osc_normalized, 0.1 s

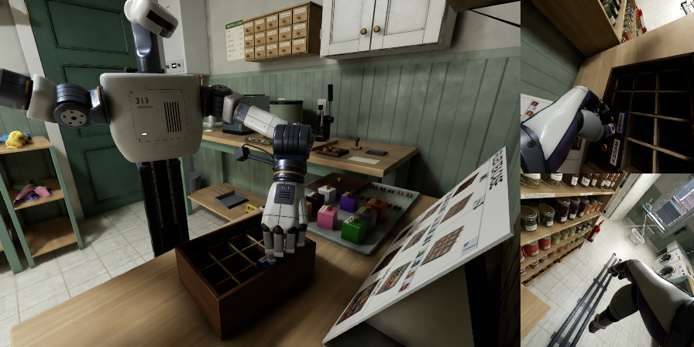R 444 -392 355, 0 0 -100, 42 -91 0, 96, tips 15 -12 123, 21 106 124, 4 106 125, -13 107 122, -28 104 102. L 650 88 83, -3 -1 -100, -73 68 1, 5, tips 15 -32 124, 16 -59 126, 6 -44 67, -10 -42 59, -22 -40 54. Base. Camera 970 -127 376, -82 48 -32, 51 86 -1

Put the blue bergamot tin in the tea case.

[0.000, 0.000, 0.000, 0.000, 0.000, 0.000, -1.00, 0.000, 0.000, 0.000, 0.000, 0.000, 0.000, 0.000, 0.000, 0.000, 0.000, 0.000, 0.000, 0.000, 0.000, 0.000, -0.010, 0.011, 0.071, 0.000, 0.000, 0.000, 0.82, 0.000, -0.008, 0.000, -0.005, -0.015, 0.000, 0.000, 0.000, 0.007, 0.001, 0.002, 0.008, -0.003, 0.000, 0.006, 0.000, 0.000, 0.000]
